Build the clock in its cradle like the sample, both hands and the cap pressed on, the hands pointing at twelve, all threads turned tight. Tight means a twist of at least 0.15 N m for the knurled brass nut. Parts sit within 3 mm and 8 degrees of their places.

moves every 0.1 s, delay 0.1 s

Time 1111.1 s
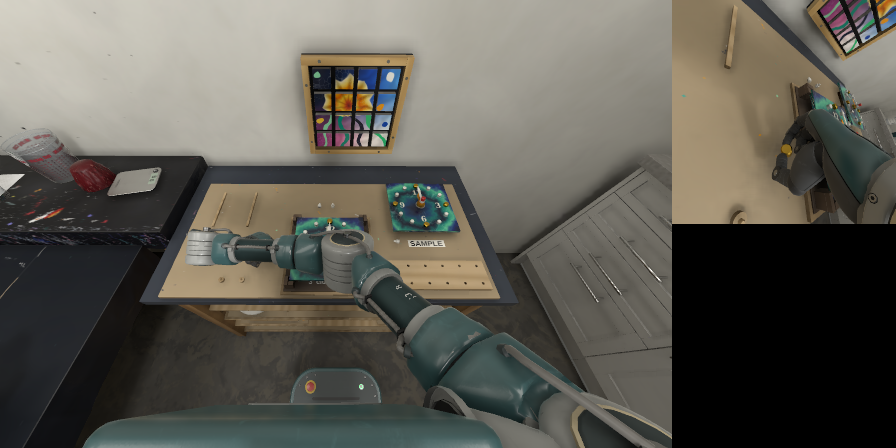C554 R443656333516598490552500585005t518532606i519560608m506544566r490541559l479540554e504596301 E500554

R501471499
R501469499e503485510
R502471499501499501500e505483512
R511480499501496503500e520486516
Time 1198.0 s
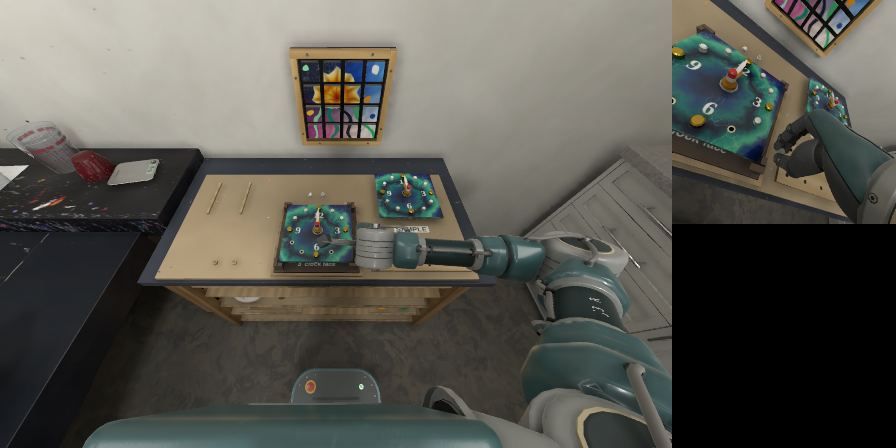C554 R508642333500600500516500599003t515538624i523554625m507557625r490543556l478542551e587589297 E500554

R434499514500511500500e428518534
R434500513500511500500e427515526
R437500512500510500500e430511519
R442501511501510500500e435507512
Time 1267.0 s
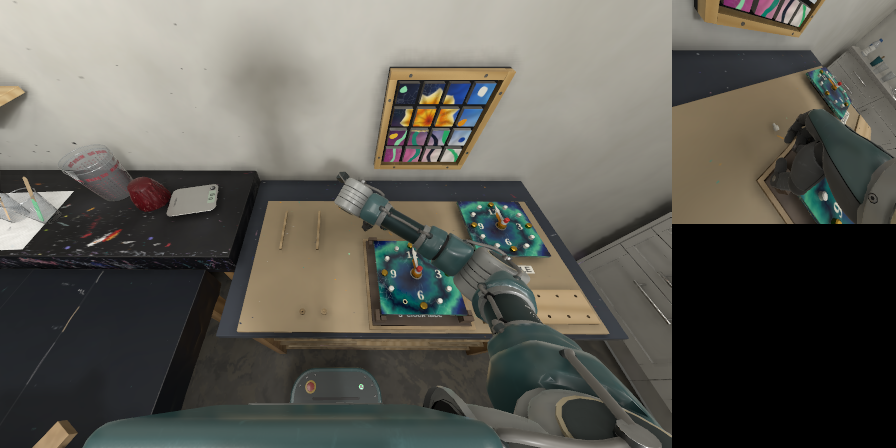C554 R531650357500600500594500534012t517527606i518565607m506543573r490540565l478539558e571606295 E500554

R518513512500518500500t500499501r500500501e492501503
R517513511500517500500
R516512510501516499500
R514510508501513499500
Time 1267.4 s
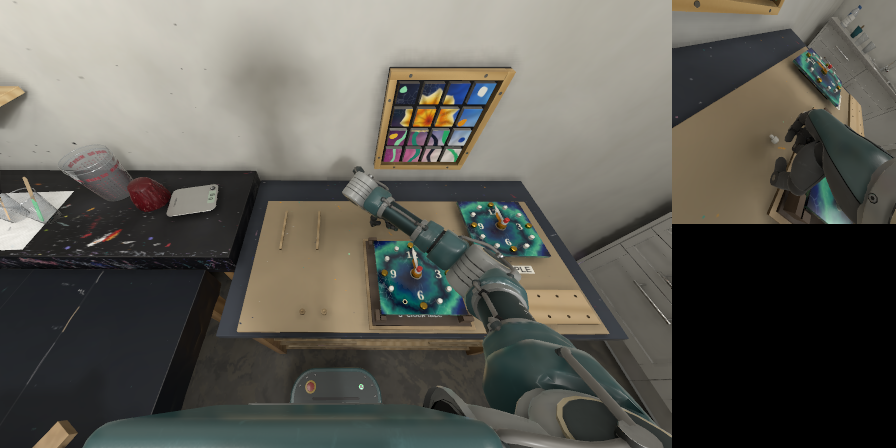C554 R538655362500600499599500512015t517526607i517568607m507543575r490540566l478538559e569606296 E500554

R511507506500510500500
R508505505500507500500
R505504503501506500500
hold
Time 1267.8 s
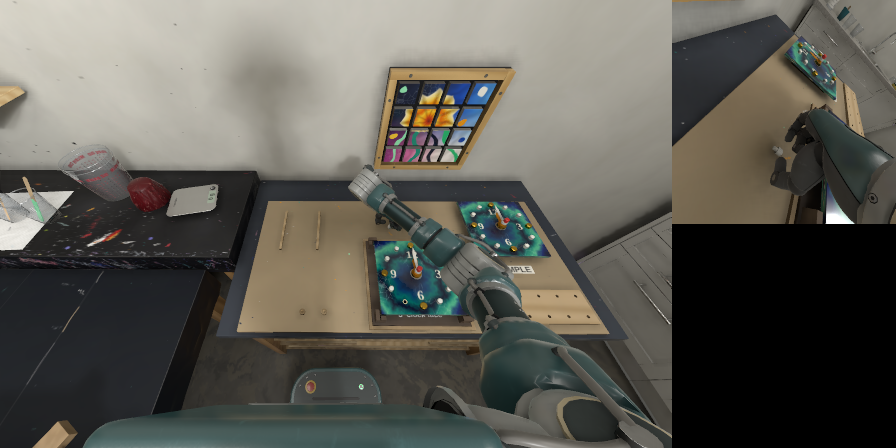C554 R543658365500600500600500499015t517526607i517568607m507543575r490540566l478538559e566607297 E500554

hold
R499499499
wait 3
Rt500502500i500498500
R500501498500502500500t500503499m500500499l501501500
R500503496500505500500t500501500
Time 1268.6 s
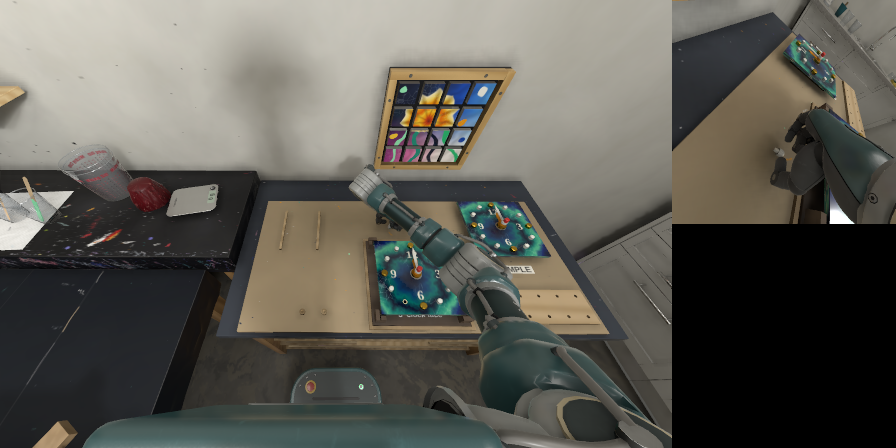C554 R543659365500600500600500497013t518527607i517567607m507543575r490540566l478539559e566607297 E500554

R500504496500505500500t500502499i500498499
R500505497500503500500t500499500i500500501
R500505498m500500501
R499505499
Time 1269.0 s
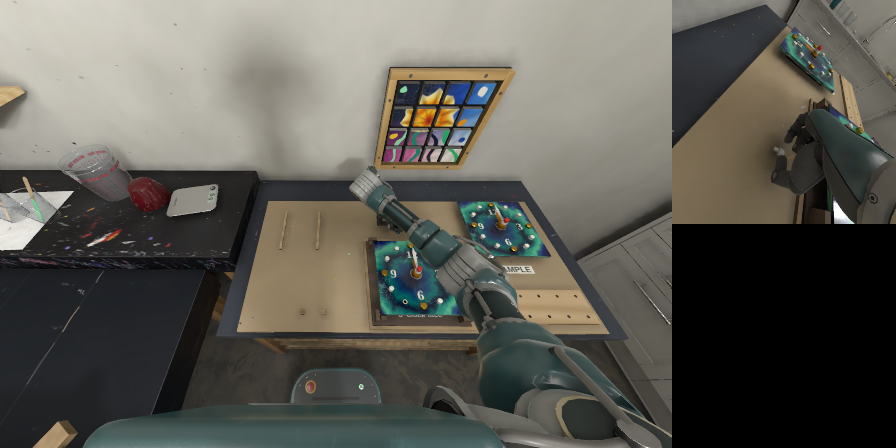C554 R543661364500600500600500491012t518528606i517567608m507543574r490540566l479539559e564608297 E500554

R499505499
R499505499i500499499
R499503499
R499502499
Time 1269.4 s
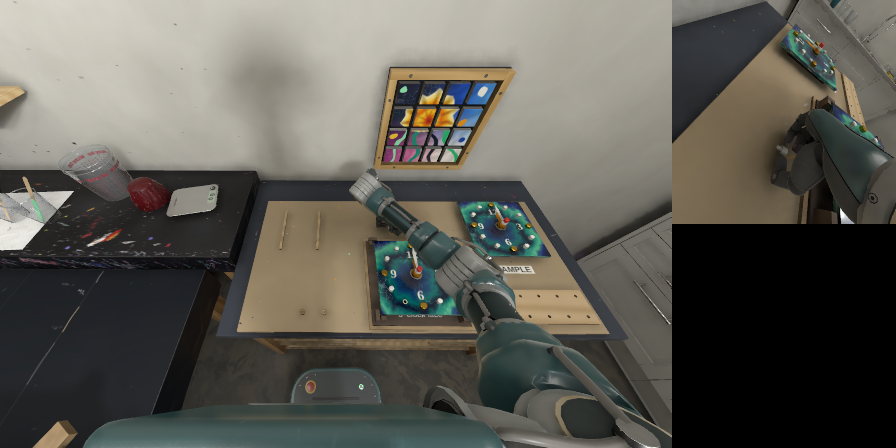C554 R543663364500600500600500491012t518527606i517566608m507543575r490540566l479539559e564609296 E500554

R499502499
R499502499
R499501499
R499501499
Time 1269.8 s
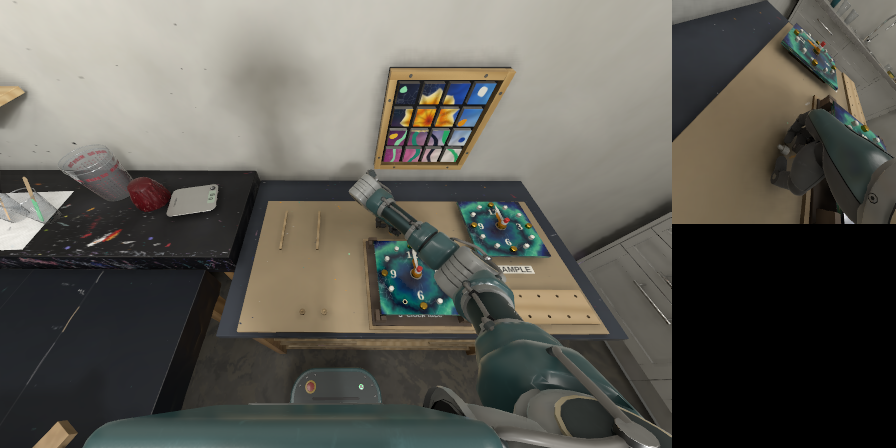C554 R543664364500600500600500491012t518527606i517566607m507543575r490540566l479539559e564609296 E500554

R500501499
R500501499
R499502499
Ri500501501
R499499499
Rt500500501
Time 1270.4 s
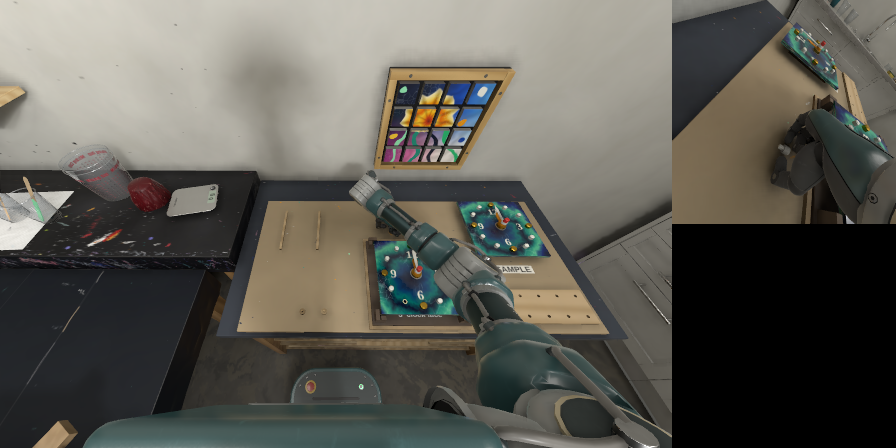C554 R544664364500600500600500491012t518527606i518565607m507543575r490540566l479539559e563609297 E500554

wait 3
Rt500500499
Rt500505500i500496501
Rt500505500
Ri500495500
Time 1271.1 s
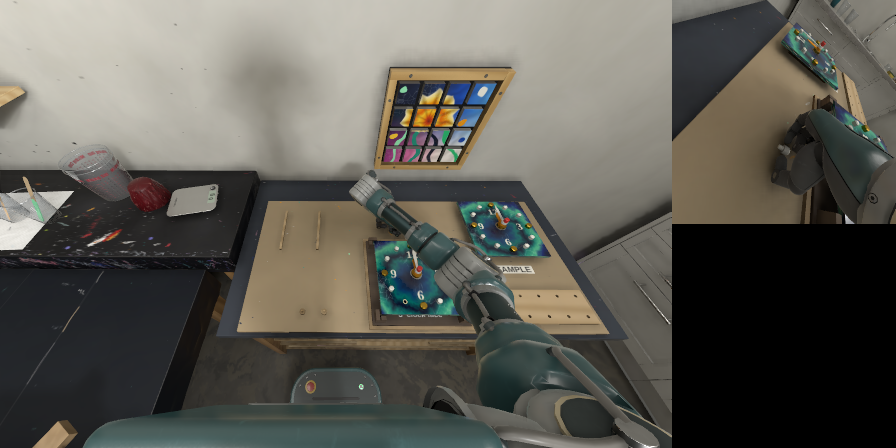C554 R544664364500600500600500491009t518530607i518564608m507543575r490540566l479539559e564609296 E500554

R498500498499500500500t500502500i501495500
Ri501495500
R498500499t500502500i501495500
Rt500503500i500495500
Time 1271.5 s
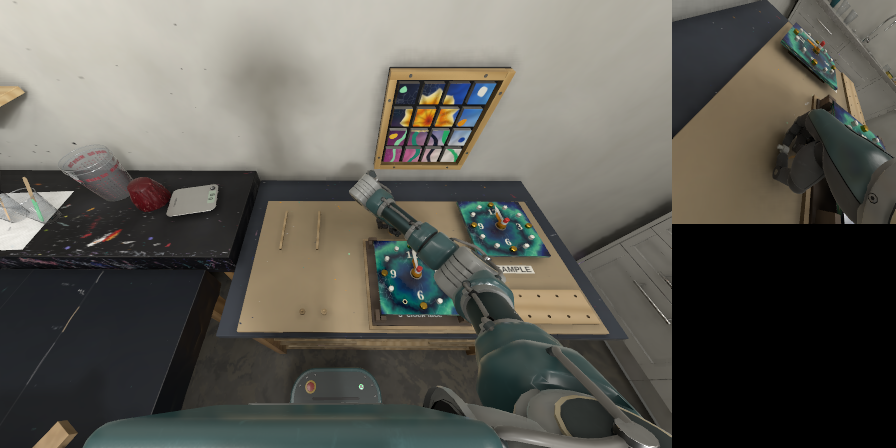C554 R544664364500600499600500491003t517533607i519559608m507543575r490540566l479539559e563609296 E500554

Rt500500499i500499499m500500499
Rt501503497i501496497m500500497r500500498l500500498
Rt501506496i501494496r500500497
Rm500500497r500500497l500500497
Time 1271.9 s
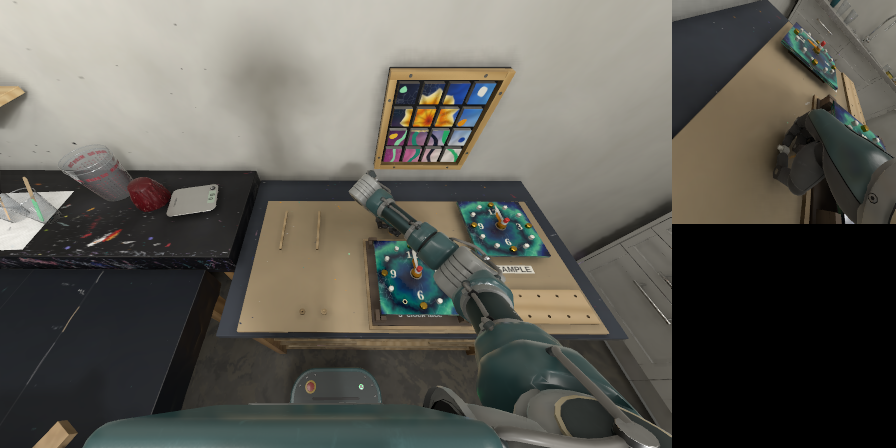C554 R543664364500600499600500491001t518534606i519557607m507543572r490540564l479539558e563609296 E500554

Rt500507498i501494498m500500497r500500497
Rm500500497r500500497l501500498
Rt501507497i501493497m500500497r500500497l501501498
Ri501493497m500500497r500500497l500501498
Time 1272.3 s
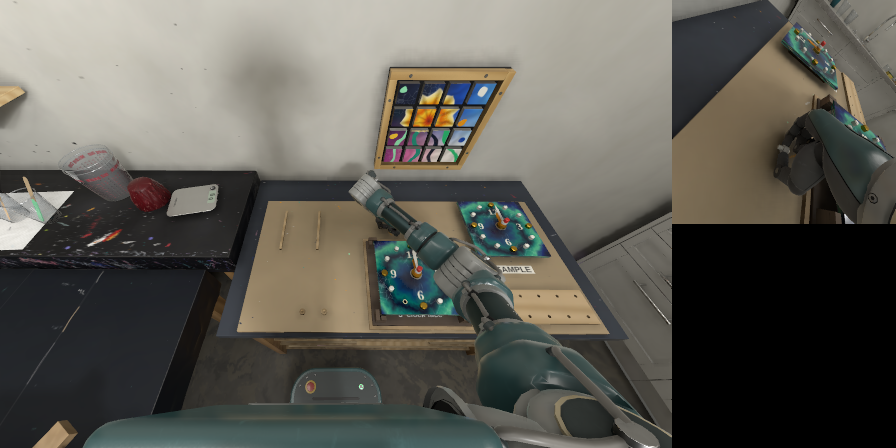C554 R543664364500600499600500491001t517534606i519557607m507544569r490540561l479540555e563609296 E500554

R500499499
R499498499m500500497r500501497l500500498
R499495499
R499492499m500500497l500501498
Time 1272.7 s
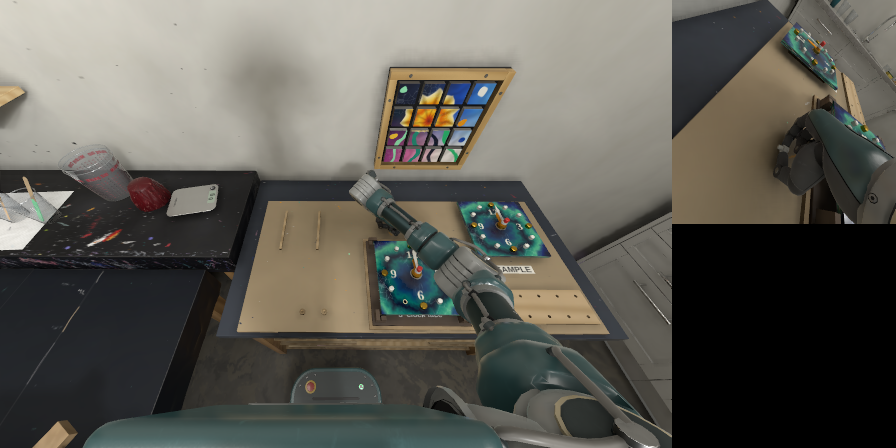C554 R543664364500600499600500491001t518534606i518557608m507544565r490541558l479540553e563609296 E500554

R500489499
R499487499m500501499r499501499l500501499
R499483499e510485508
R499480499e517473514
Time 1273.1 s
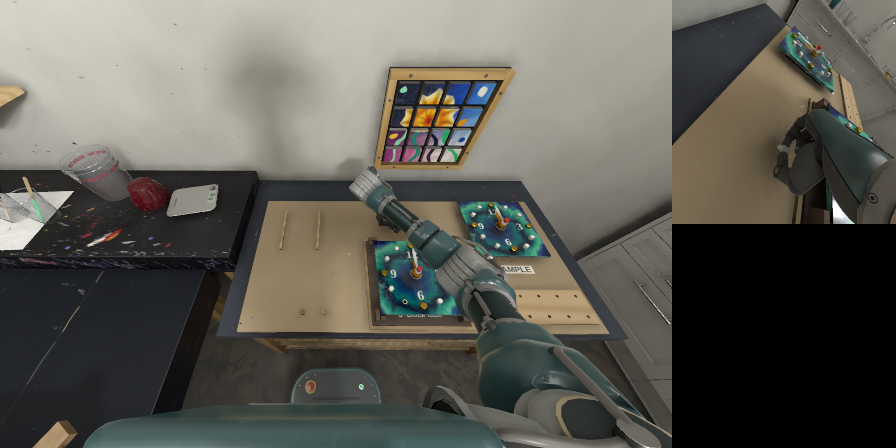C554 R543659364500600500600500491001t518534606i518557608m507544563r490542556l478542551e565606298 E500554

R500476499500498500500r500502499e519467516
R499474499500495500500e518469512
R499474498500491500500e517475507
R499479498500486500500e516483502
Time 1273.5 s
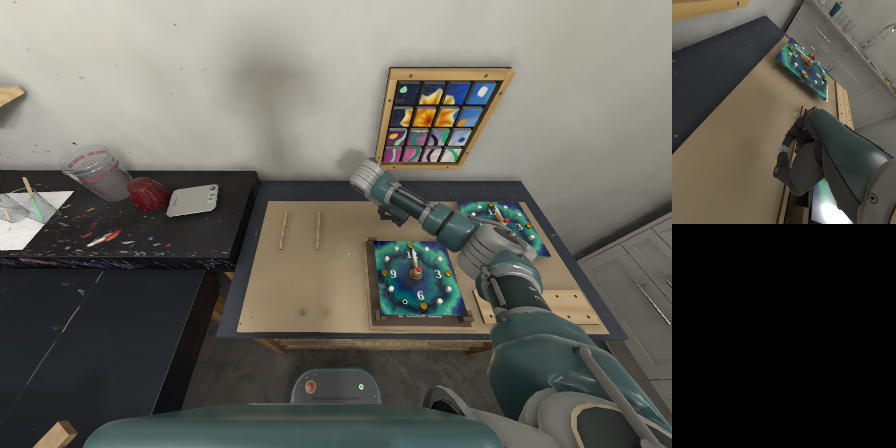C554 R543649364500600500600500498001t518534606i518557608m507545563r490543555l478542551e573594302 E500554

R499483499500482500500
R499485499500481500500
R500485499500480500500
R500485499500480500500
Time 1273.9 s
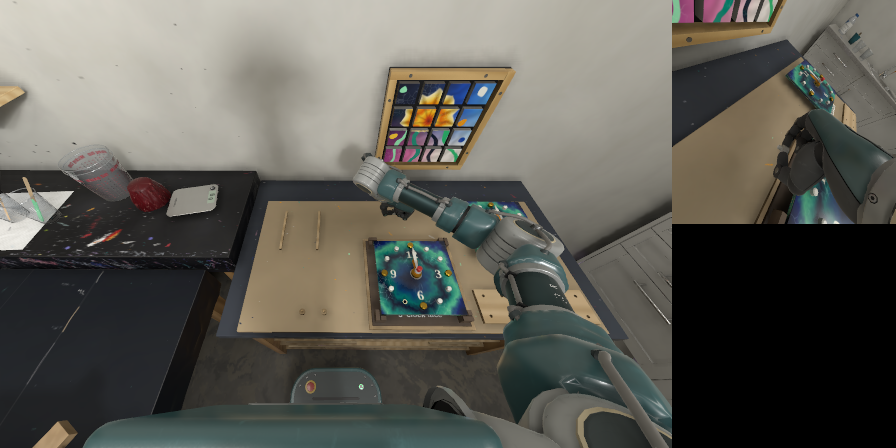C554 R543643363500600500598500520001t518534606i518557608m507545563r490543555l478542551e578591301 E500554

R499485499500481500500
R499486499500482500500
R499488499500484500500
R499490499500487500500e512490496
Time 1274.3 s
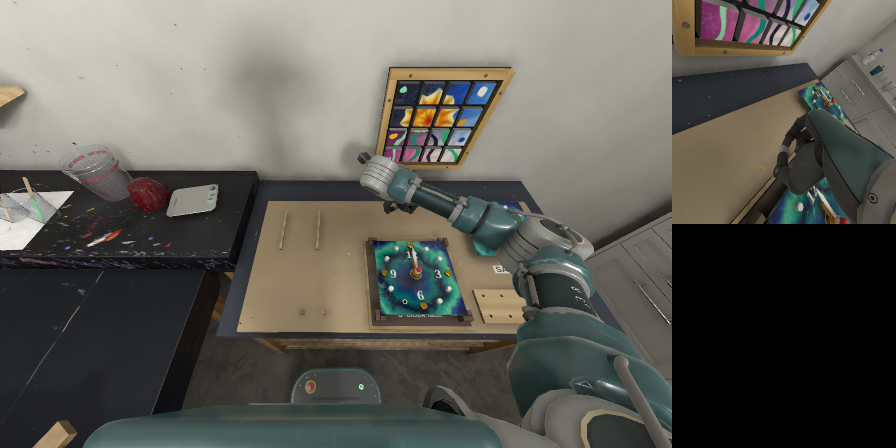C554 R544637364500600500588500548001t518534606i518557608m507545563r490543555l478542551e586586299 E500554

R499492499501490500500
R499493499501493500500
R499496499500496500500
R499498499500498500500
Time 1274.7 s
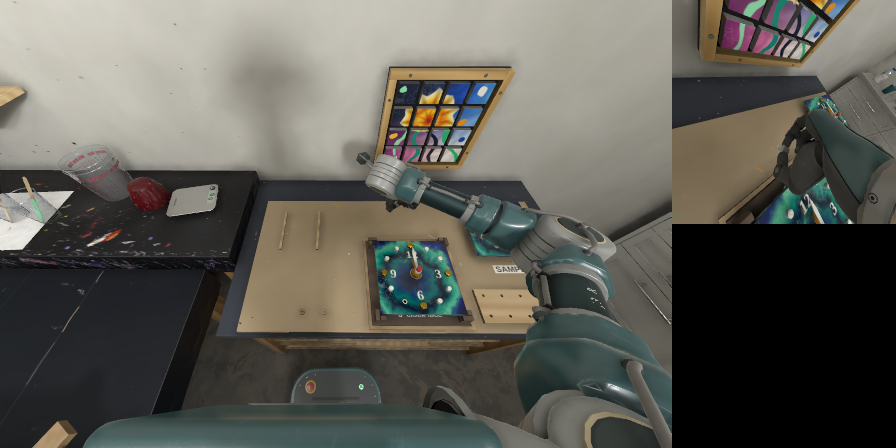C554 R543634364500600500582500557001t518534606i518557608m507545563r490543555l478542551e589584298 E500554

hold
hold
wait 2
B499498500
B496493500
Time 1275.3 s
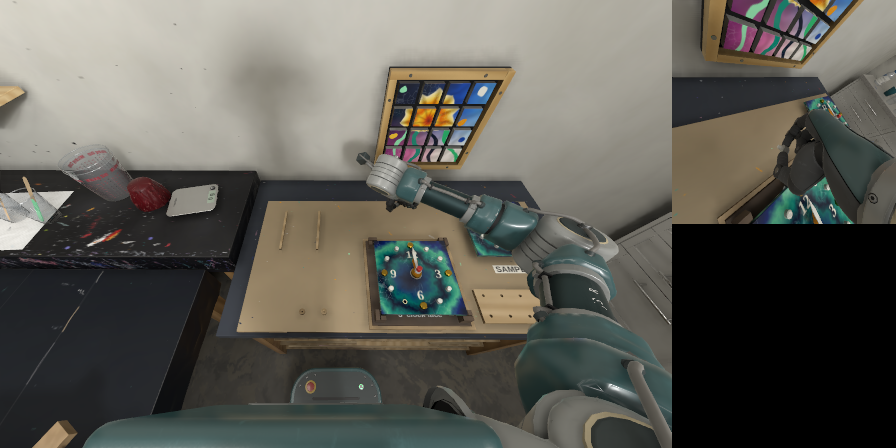C554 R544634364500600500581500558001t518534606i518557608m507545563r490543555l478542551e590583297 E500554

B492485500
B488476500
B484467500
B480461500
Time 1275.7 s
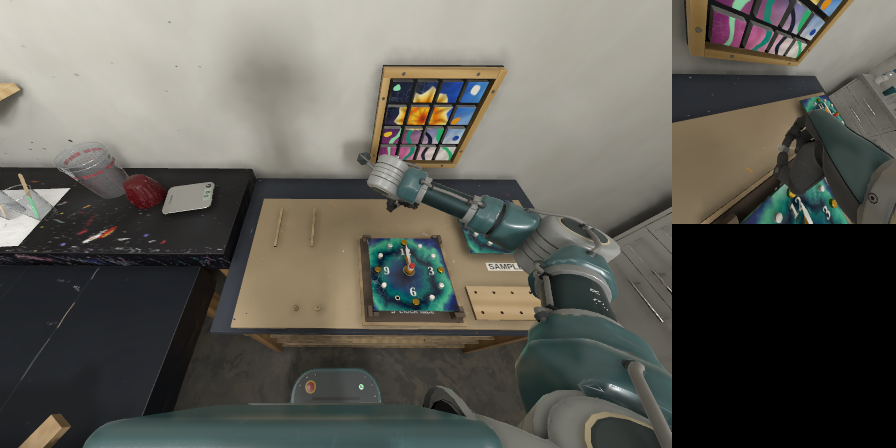C554 R544634363500600500582500558001t518534606i518557608m507545563r490543555l478542551e591583297 E500554

B477455500
B474452499
B473448500
B472447500
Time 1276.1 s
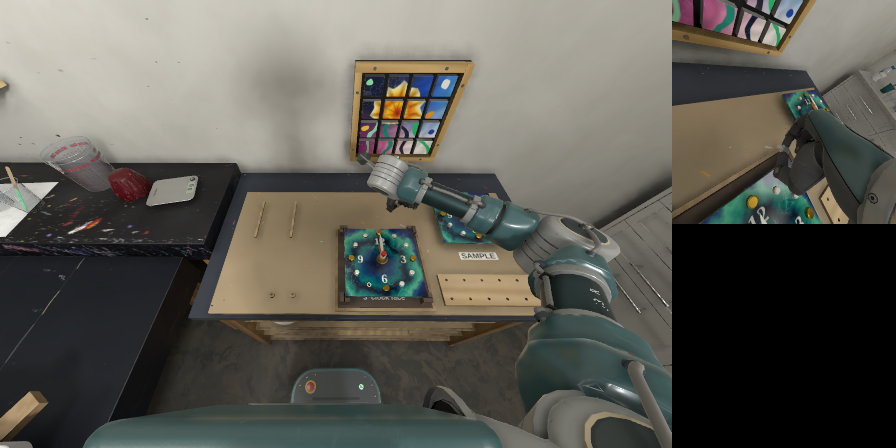C554 R544634363500600500582500558001t518534606i518557608m507545563r490543555l478542551e587583298 E500554

B473446500
B473448499
B474450500
B476453500
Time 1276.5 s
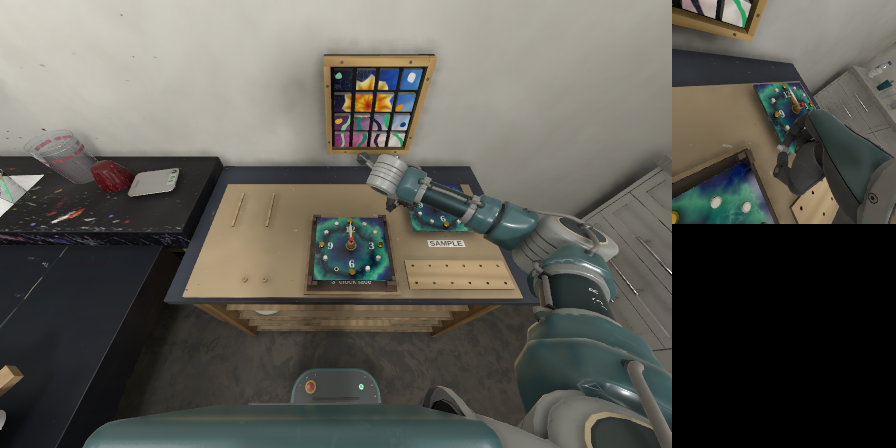C554 R543634364500600500582500558001t518534606i518557608m507545563r490543555l478542551e589584297 E500554

B479458500
B482464500
B485471500
B488478500
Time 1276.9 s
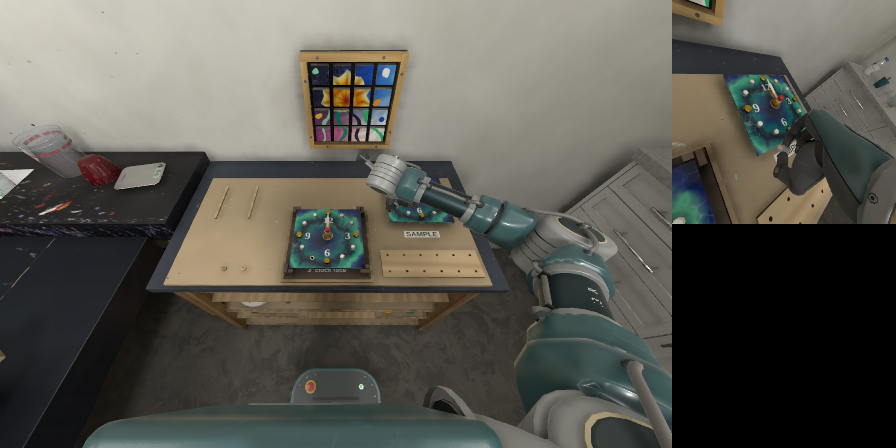C554 R543634364500600500582500558001t518534606i518557608m507545563r490543555l478542551e588584298 E500554

B493487500
hold
hold
hold
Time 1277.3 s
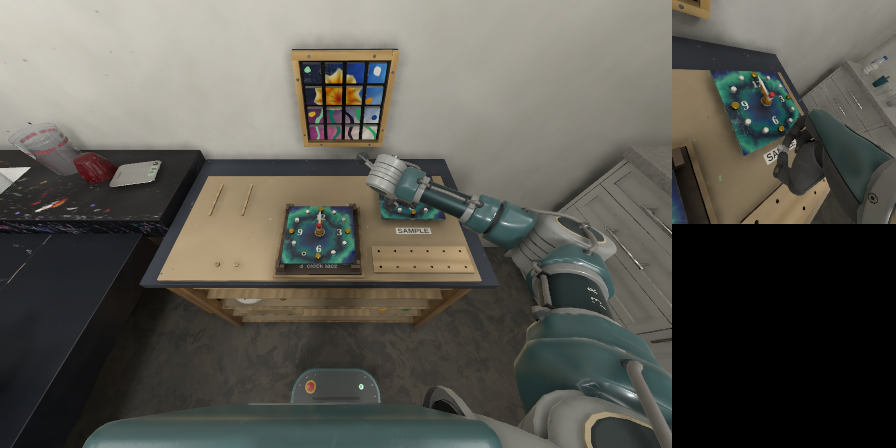C554 R543634364500600500582500558001t518534606i518557608m507545563r490543555l478542551e588584298 E500554

hold
hold
hold
hold
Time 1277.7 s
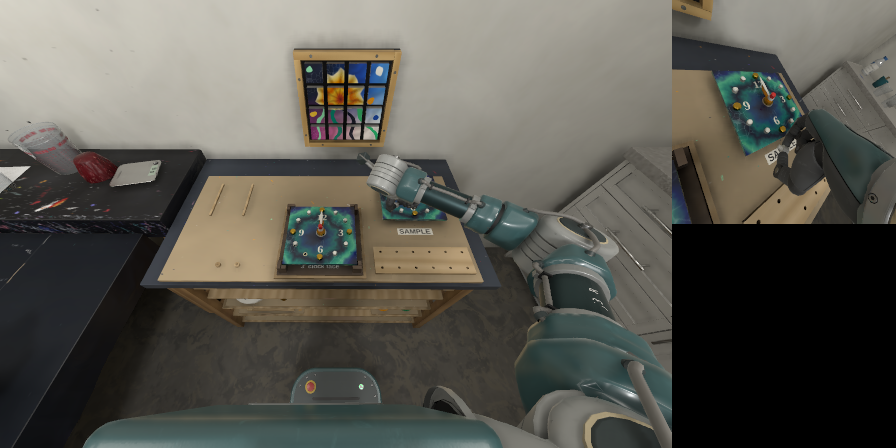C554 R544634364500600500582500558001t518534606i518557608m507545563r490543555l478542551e589583297 E500554

hold
hold
R499500497500496498500t500506497i502493496
R498500495500491496500
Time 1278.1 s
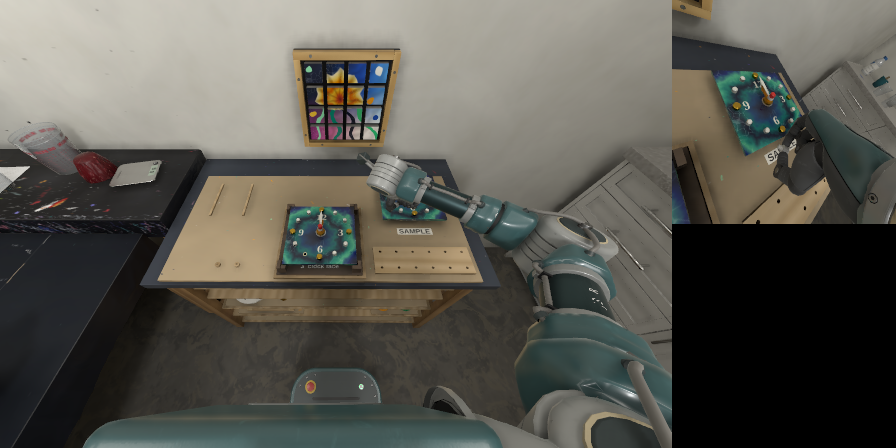C554 R544634363501600500580499559001t518534606i519557607m507545563r490543555l478542551e590583297 E500554

R497501492500487494500
R497501491501485493500
R497502491501483493500
R497501491500482493500
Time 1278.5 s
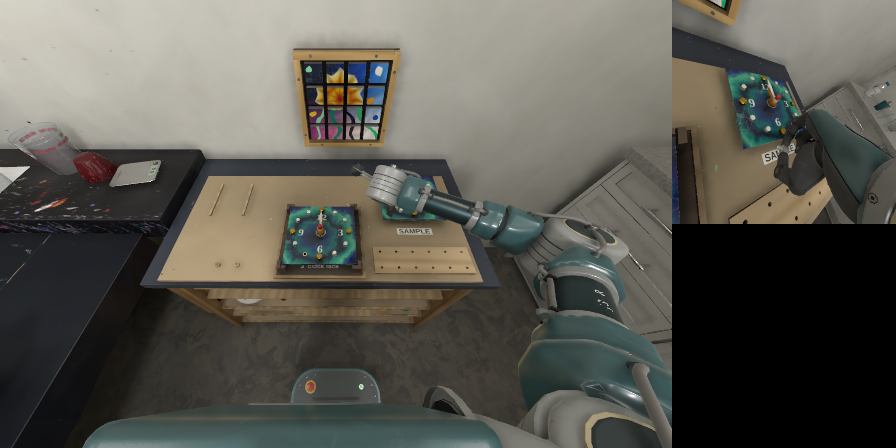C554 R543635361510600502566492575001t517534606i520557607m507545563r490543555l478542551e592583295 E500554

R497502490500482492500
R496502489500482492500
R496502489500482492500e509493494
R497502489500482492500e509492494
